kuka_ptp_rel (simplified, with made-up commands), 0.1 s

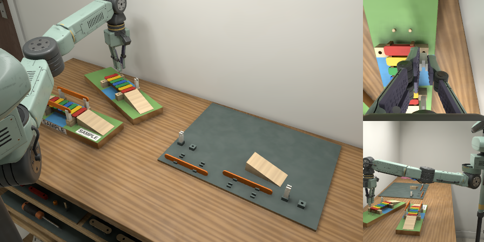R joints -40 100 87 41 86 100 111, 876 224 102, 0 0 -100, 92 -38 0, 11. Torso joints 618. Base. Camera -32 -551 693, 71 38 -60, 49 -87 2

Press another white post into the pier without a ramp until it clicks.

PTP_REL {A1 -0.03, A2 -0.02, A3 0.01, A4 0.06, A5 -0.01, A6 -0.03, A7 -0.03}
GRIP(0.0)
